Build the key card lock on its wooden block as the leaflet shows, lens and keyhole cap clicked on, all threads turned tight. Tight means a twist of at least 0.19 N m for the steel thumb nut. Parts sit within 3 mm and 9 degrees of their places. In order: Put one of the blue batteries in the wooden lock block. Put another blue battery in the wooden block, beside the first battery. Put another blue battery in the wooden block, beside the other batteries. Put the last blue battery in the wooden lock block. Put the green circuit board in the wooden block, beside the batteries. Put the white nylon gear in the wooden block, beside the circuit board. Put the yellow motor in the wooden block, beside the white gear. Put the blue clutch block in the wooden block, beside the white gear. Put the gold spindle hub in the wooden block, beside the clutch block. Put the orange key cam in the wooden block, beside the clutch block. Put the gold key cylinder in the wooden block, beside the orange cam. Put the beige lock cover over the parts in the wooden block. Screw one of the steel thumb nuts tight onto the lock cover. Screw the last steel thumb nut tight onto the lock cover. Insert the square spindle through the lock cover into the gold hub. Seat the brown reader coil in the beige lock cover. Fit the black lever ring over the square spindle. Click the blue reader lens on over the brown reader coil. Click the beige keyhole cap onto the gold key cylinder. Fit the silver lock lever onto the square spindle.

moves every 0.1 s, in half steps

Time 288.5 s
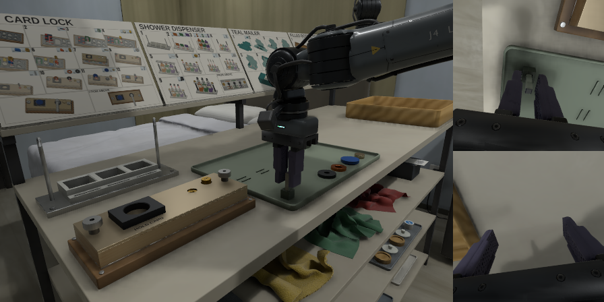C517 R621519529500600500427500432094e687420523 L525562386500600501432500573016e601488343

hold
hold
hold
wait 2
Le507498502
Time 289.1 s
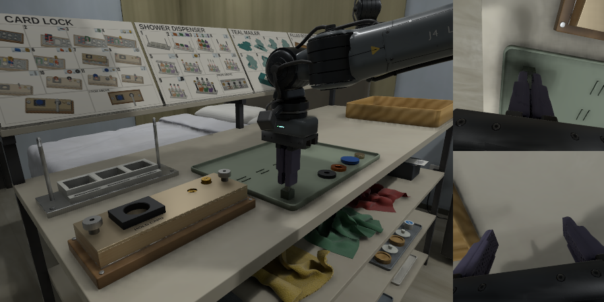C517 R621519529500600500427500432094e687420523 L525562386500600501432500573007e601488343

L500496500
L501484502
L500466500
L500446500
